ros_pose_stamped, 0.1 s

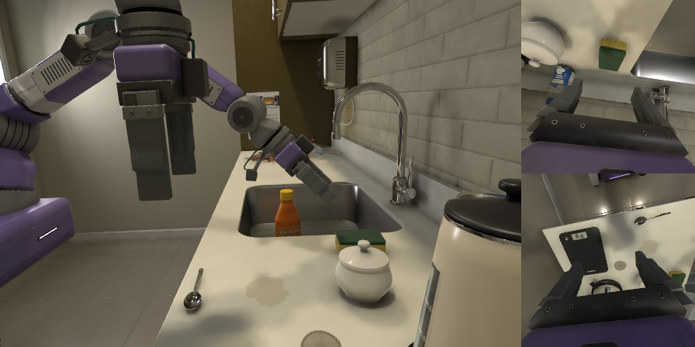R 497 -176 251, 0 0 -100, 0 100 0, 94. L 720 135 139, 69 -7 -72, 9 100 0, 88. Camera 600 -506 322, -2 97 -22, 100 1 -5
right_pose: {position: {x: 0.4974, y: -0.1761, z: 0.2510}, orientation: {x: 0.000, y: -1.000, z: 0.000, w: 0.000}}
right_gripper: {position: 0.0940}
left_pose: {position: {x: 0.7196, y: 0.1354, z: 0.1389}, orientation: {x: 0.042, y: 0.926, z: -0.019, w: 0.375}}
left_gripper: {position: 0.0880}

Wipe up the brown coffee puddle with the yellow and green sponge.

finished: true
